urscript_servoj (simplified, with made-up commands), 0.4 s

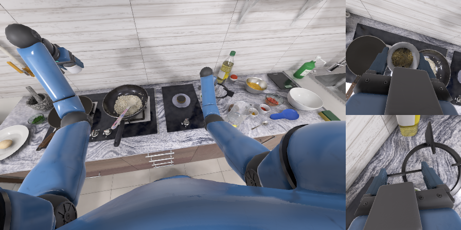R joints 10 41 67 -25 -73 36, 759 -423 114, 47 -49 -73, -72 -69 0, 84. L joints 19 60 83 9 -107 -10, 735 406 358, 58 4 -81, 7 -100 0, 69. Torso joints 707. Base. Head -10 56. Camera 101 -13 713, 55 -10 -83, -17 -98 0
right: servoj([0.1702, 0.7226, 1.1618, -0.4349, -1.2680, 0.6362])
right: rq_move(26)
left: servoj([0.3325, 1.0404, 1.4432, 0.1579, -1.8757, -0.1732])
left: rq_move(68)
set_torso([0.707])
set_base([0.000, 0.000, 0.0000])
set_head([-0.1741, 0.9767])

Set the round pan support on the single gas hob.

right: servoj([0.0397, 0.5938, 1.3955, -0.3808, -1.3387, 0.5127])
right: rq_move(65)
left: servoj([0.3338, 1.0391, 1.4470, 0.1596, -1.8773, -0.1733])
left: rq_move(95)
set_base([0.000, 0.000, 0.0001])
set_head([-0.1718, 0.9767])
